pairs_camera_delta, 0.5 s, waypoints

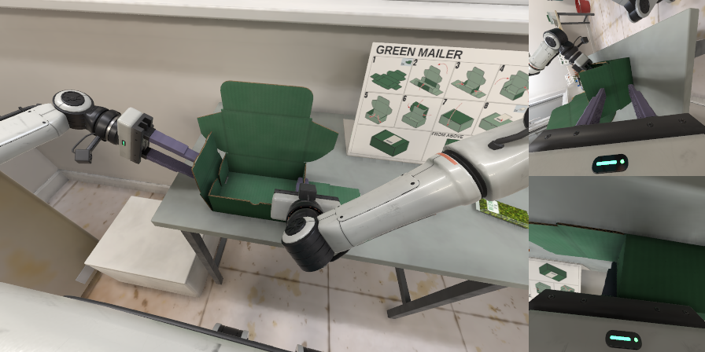R 100 20 558, 14 -31 94, -99 -13 11, 3. L -165 -24 513, 85 43 29, -48 45 75, 54. Base. Head 12 50. Camera 464, 0 -64 -76

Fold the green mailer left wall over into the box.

R: position x=+0 y=+1 z=+0 rotation rx=+0.1 ry=-0.5 rz=-0.2 grip=-2 | L: position x=+41 y=+24 z=+16 rotation rx=-4.1 ry=+2.3 rz=-4.1 | base forward=+0 left=+0 turn_left=+0.0
